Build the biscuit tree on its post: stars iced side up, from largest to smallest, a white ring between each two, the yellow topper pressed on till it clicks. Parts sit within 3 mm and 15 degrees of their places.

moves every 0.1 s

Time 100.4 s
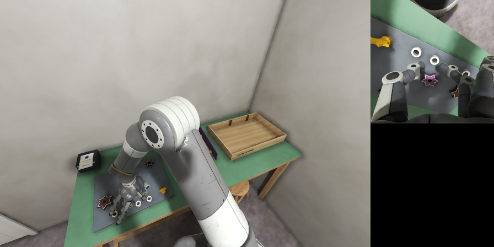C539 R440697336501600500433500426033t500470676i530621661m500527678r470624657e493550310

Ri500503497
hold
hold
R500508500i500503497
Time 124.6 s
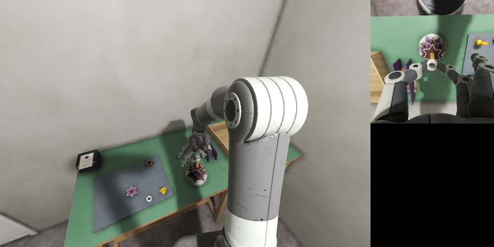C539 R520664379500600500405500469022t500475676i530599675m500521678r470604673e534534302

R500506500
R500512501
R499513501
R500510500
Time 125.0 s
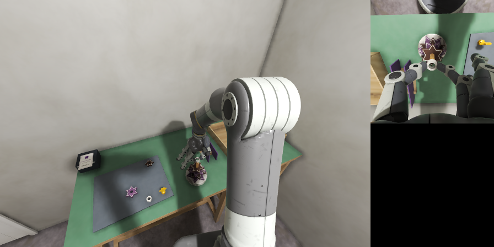C539 R520668379500600500405500469022t500475676i530599675m500521678r470604673e533536304

R500509499
R500509499
R500510500
R500510500
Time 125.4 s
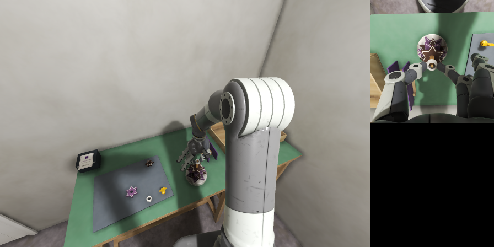C539 R520673379500600500405500469022t500475676i530599675m500521678r470604673e533537307

R500511500
R500514500
R500516500
R500516500
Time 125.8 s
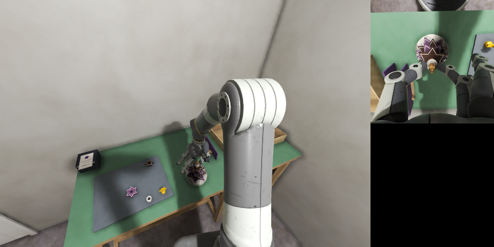C539 R520678379500600500405500469022t500475676i530599675m500521678r470604673e533539311

R500513500
R500509500t500504499i500499500m500494498r500505497
R501505500t500501500m500498500r500502499
R501502500t500499500i500501500m500501500r500501500
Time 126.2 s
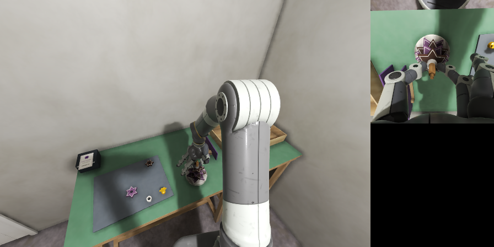C539 R520683379500600500405500469023t500475676i530598675m500521678r470606672e533540314

Rt500498500i500501500m500502500r500498501
R500501500t500496500m500503500
Rt500495500m500504500r500498501
Rt500494500i500512493m500507500r500510493
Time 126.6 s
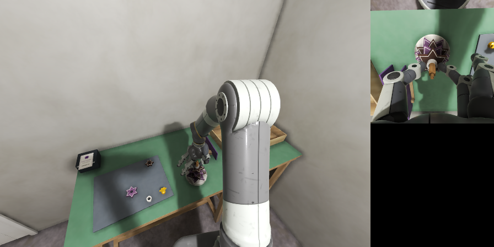C539 R520683379500600500405500469029t500472676i530599675m500524678r470603673e533540314

Ri500516490r500514491
Rt500499500i500516490m500505500r500517487
R500494500i500513490m500503500r500513490
R500478500i500511491m500501500r500509493
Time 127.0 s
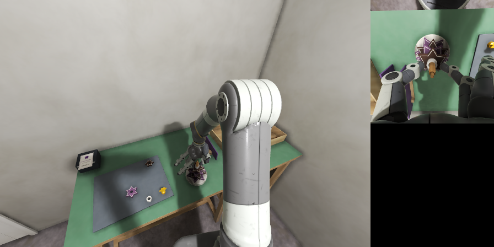C539 R520681379500600500405500469037t500469676i530618663m500530678r470621660e533540313

R500463499i500505495m500499500r500505496
R499455499r500502498
R492457498t500501500i500506495
R476471494t500504499i500505496m500495499r500499500
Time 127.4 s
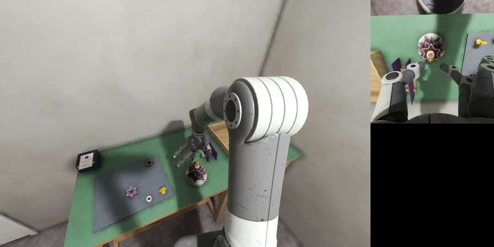C539 R517662378500600501405500469035t500470676i530619662m500529678r470622659e533534302

R462489489t500501500i500506494m500499500r500502498
R455505487t500504499i500502498m500495499r500502498
R454515487t500501500i500502498m500499500r500505496
R455519487t500500501i500502498m500500501
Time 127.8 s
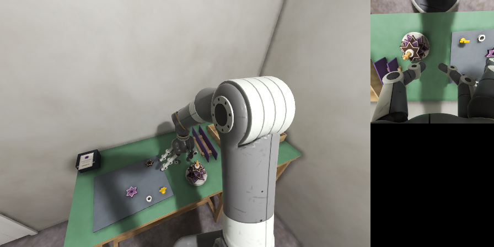C539 R498665373501600500405501469029t500472675i530624658m500525677r470622660e528534301

R454518486500499501500t500499501r500505496
R454518486r500502498
R455518486
R455517487r500501499e476508509
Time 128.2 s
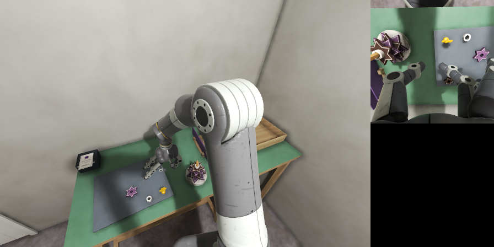C539 R477674367500600500405500469032t500471676i530625657m500526678r470623659e520538306

R455517487
R454517486r500503497
R455518486
R455517487
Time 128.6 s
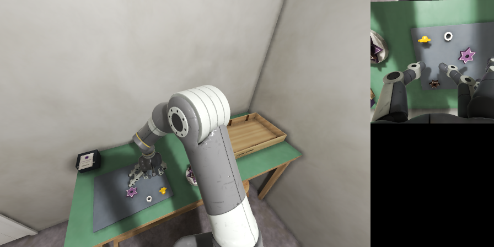C539 R457682361500600500405500469032t500471676i530625657m500526678r470623659e508543310

R455517487
R455518487
R455518486
R455519486
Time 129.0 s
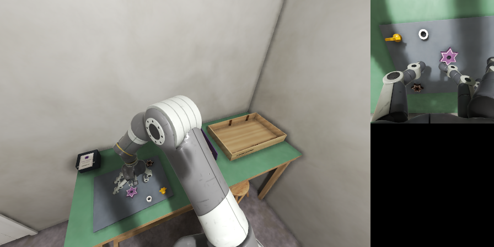C539 R437690355500600500405500469032t500471676i530625657m500526678r470622659e496551313

R459519488
R469519491
R480516494
R492508498
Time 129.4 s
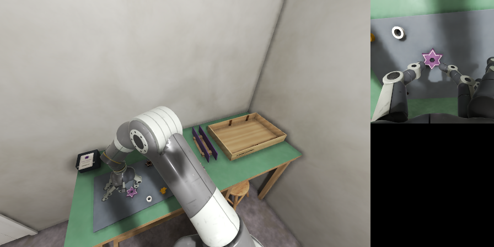C539 R424698351500600500405500469032t500471676i530625657m500526678r470622659e485559315

hold
R501499500
hold
R500503500
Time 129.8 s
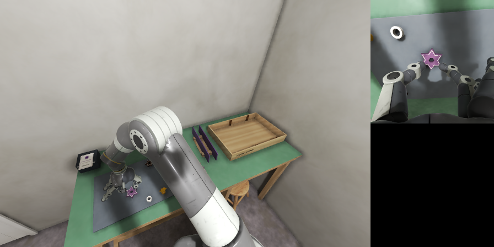C539 R424698351500600500405500469032t500471676i530625657m500526678r470622659e485559315

R500510500
R500515500
R500516500
R500512500t500506500m500494500r500502498
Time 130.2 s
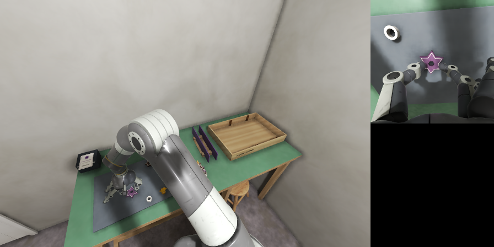C539 R424704351500600500405500469032t500471676i530625657m500526678r470622659e483562317

R500507500
Rm500494500
Rt500507499m500499499r500503497
Rt500504499m500494498
Rt500508497i500496504m500487495r500501499
R500502500t500513495i500493506m500478492r500497502
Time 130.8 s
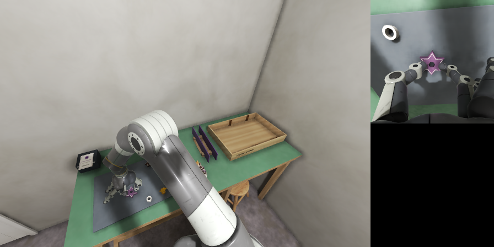C539 R424705351500600500405500469027t500475676i530624657m500526679r470621661e482563317

Rt500515495i500493506m500475491r500494505
Ri500492506r500493505
Rt500514495i500492506r500495504
Ri500492506r500496503
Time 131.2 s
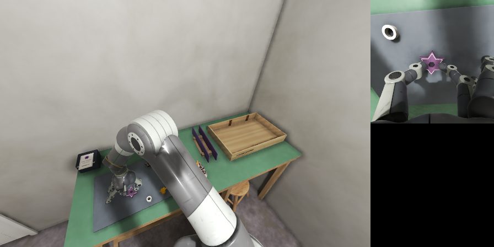C539 R424705351500600500405500469027t500475676i530615665m500525679r470612667e482563317

R501500500i500492505r500494504
R501497500i500492505r500497502
R500489500i500492505
R500477500i500492505r500498501
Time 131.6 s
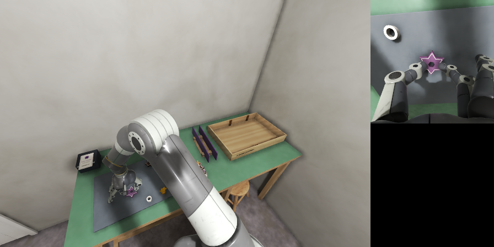C539 R424703351500600500405500469026t500475676i530605671m500525679r470608670e483562316

R503466501i500492504
R507456502500501499500
R513451503500502499500i500496502r500497502
R520451505500503500500i500496501r500497502
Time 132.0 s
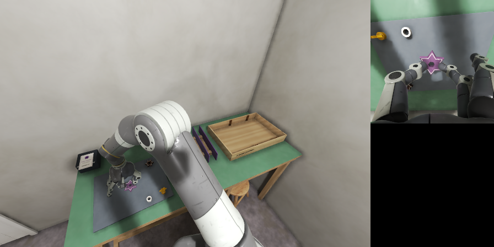C539 R427684352500600501405500470026t500475676i530598675m500525679r470605672e491552311

R529456508499505500500
R538465511499506499500i500498501r500499500
R544475514499507499500
R548484514499508499500
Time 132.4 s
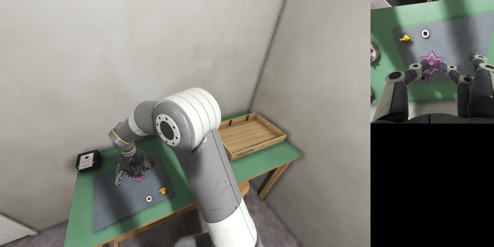C539 R443668357500600500402500478026t500475676i530595676m500525679r470602673e505541305

R551490515500508500500r500497501
R552495516500508500500e520490490
R553497515499509499500r500495502
R551497515499509499500r500495502
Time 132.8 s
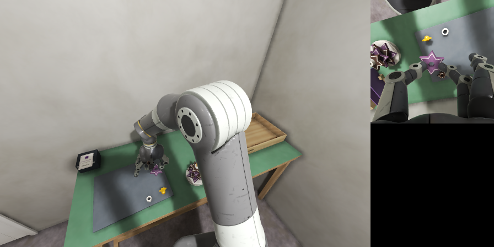C539 R466665363499600500400499491026t500475676i530595676m500525679r470599674e515536301

R552497516500508499500
R553497515500508499500
R552498515500509499500
R551498515500508499500
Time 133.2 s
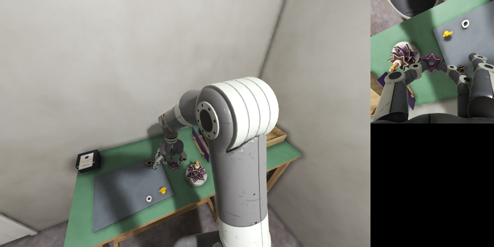C539 R486664369500600500400500502026t500475676i530595676m500525679r470596676e522534299

R552497515500508500500
R552497515500509500500
R549497514500508499500
R541498512500506499500
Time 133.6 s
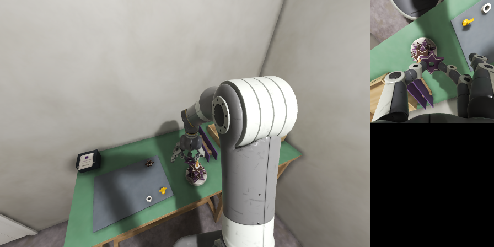C539 R512663376499600500401499517026t500475676i530595676m500525679r470596676e528534300

R530499509500505499500
R514499504
hold
R499500500
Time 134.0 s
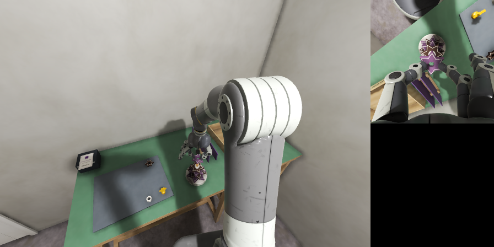C539 R520662379500600500402500521026t500475676i530595676m500525679r470596676e530534300

hold
R500502501
R500507501
R500511501
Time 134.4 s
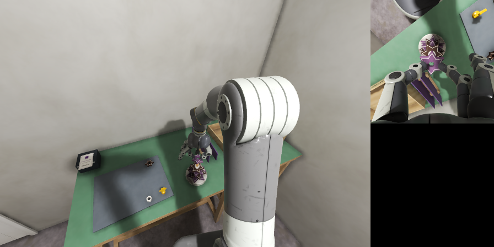C539 R520664379500600500402500521026t500475676i530595676m500525679r470596676e530534302

R500512500
R500510500
R500509500
R500509500
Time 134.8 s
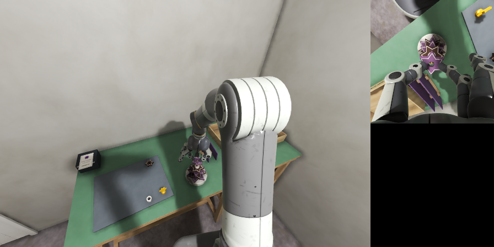C539 R520669379500600500402500521026t500475676i530595676m500525679r470596676e530536304

R500510499
R500511499
R500515500
R500515501
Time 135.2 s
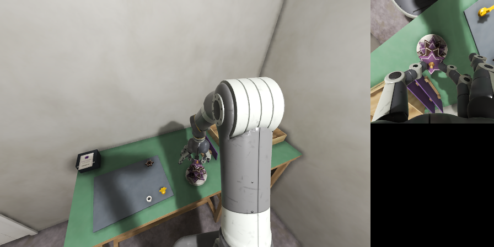C539 R520674379500600500402500521026t500475676i530595676m500525679r470596676e529537308

R500512500
R500508500t500513495i500501499m500477491r500501500
R500504500t500506497i500511494m500486495r500511495
R500502500t500497499i500524485m500499498r500520488
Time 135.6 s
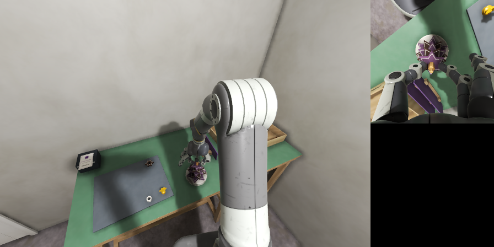C539 R520678379500600500402500521027t500475676i530597675m500525679r470598675e529539310

Rt500493500m500505499r500521487
Rt500492500i500516489m500507499r500516489
Ri500510493r500512490
Rt500497500i500507495m500503500
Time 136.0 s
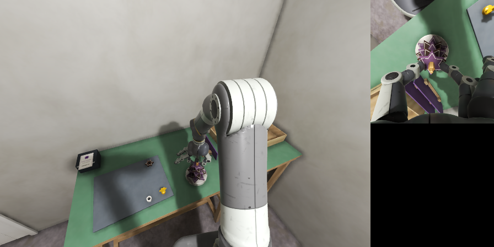C539 R520678379500600500402500521039t500468676i530620661m500530678r470621660e529539310

R500494500i500504496r500504496
R500479500
R498465499
R493459496i500505496
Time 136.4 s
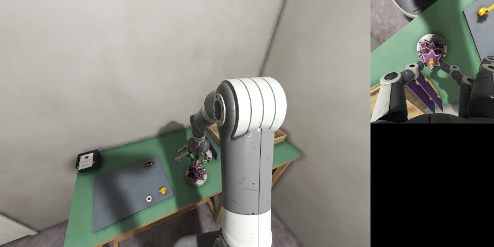C539 R520670379500600500402500521040t500467676i530620661m500531678r470620661e530536305

R484468491i500505496
R472490484t500504499i500503497m500494499r500503497
R462510479t500500501i500502498m500500501r500504496
R459520478t500505499i500499500m500493498r500503498
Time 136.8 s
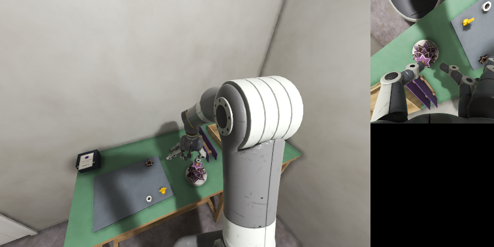C539 R508664373500600500402500521036t500469675i530623658m500528677r470620661e528533298

R461522478t500500501i500502499m500500501r500505496
R462522478t500503499i500501500m500495499r500504496
R461522478t500501500i500502499m500501501
R460522478t500501500r500502498
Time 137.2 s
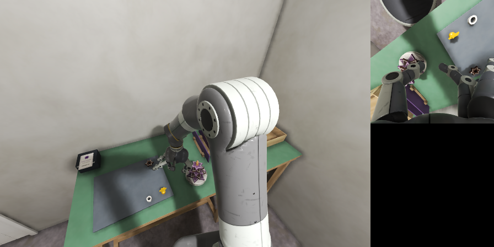C539 R490674363501600500402501521032t500470675i530625657m500526677r470621660e521535300

R461522478r500503497
R462522478r500503497
R462522478r500505496e475508504
R461522478r500503497
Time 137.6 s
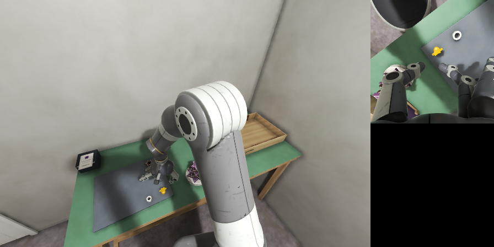C539 R473684353501600500402501521033t500471676i530625657m500527678r470620661e511539303

R461521478
R462522479r500504496
R466523481r500503497
R474522485r500503497
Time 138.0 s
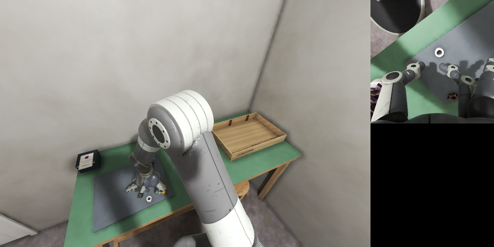C539 R456694344501600500402501521033t500471676i530625657m500527678r470620661e498545305

R484518490r500503497
R493509496r500503497
Rr500503497
Rr500503497
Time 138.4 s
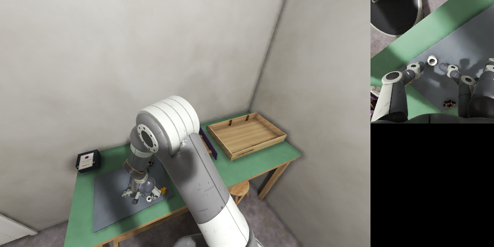C539 R452699341501600500402501521033t500471676i530625657m500527678r470618663e494547306

Rr500503497
R500502500
R500509500
R499515501
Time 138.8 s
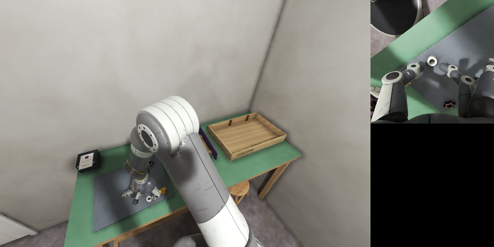C539 R452700341500600500402500521033t500471676i530625657m500527678r470616664e493548307

R500516501
R500513500t500506500m500494500r500509492
R501508499t500501500m500499500
R500504500t500503499i500498502m500494498r500506495
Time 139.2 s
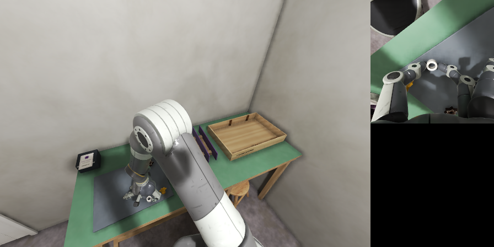C539 R452706342500600500402500521027t500473676i530625657m500524678r470619662e490552310

Rt500504500i500500499m500496500r500506495
hold
R500501500t500498501i500501499m500502501
Rt500501500i500502498m500498499r500501499
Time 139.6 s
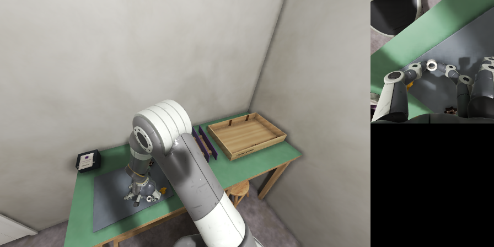C539 R452706342501600500402501521024t500474676i530621661m500522678r470624658e490552310

Rt500503499i500499501m500494498r500496504
Ri500494505r500491507
R500500500t500505499i500492506m500493499
R500496500i500492506r500492506
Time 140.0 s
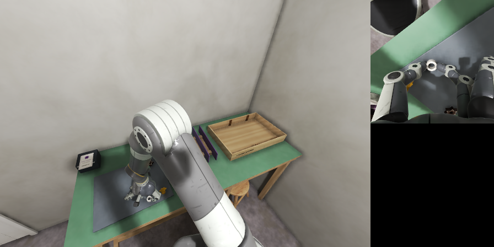C539 R452706342501600500402501521023t500474675i530616664m500520677r470614666e490552310

R501489500t500505499i500494504r500497502
R502479501t500506499i500494504m500493498
R507471503i500494504r500501499
R515464508i500494504
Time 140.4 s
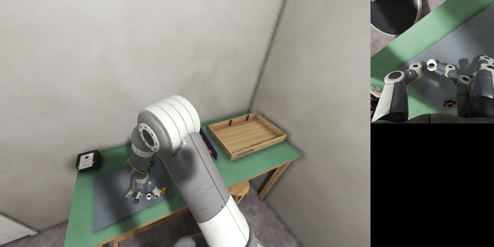C539 R452699342500600500402500521022t500475676i530609669m500521678r470607671e495547306

R524462513
R533466518
R538473521
R540479522
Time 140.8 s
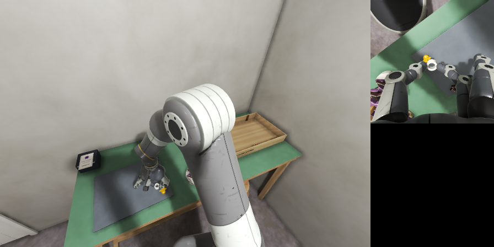C539 R466683350500600500402500521022t500475676i530605672m500521678r470604673e509538301

R542482523
R543484524
R543486524
R542487524
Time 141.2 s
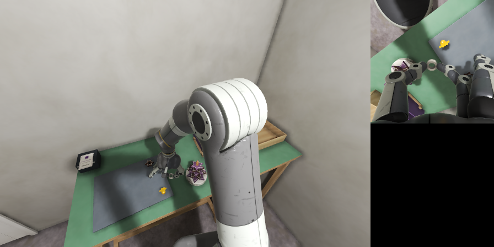C539 R483676358500600500402500521022t500475676i530604672m500521678r470604673e519535300

R542486524
R543486524
R544486523
R543486523
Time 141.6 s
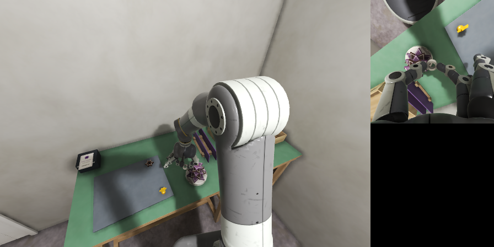C539 R505669370500600500402500521022t500475676i530604672m500521678r470604673e526534300

R540487522
R533490519
R524493513
R512496507
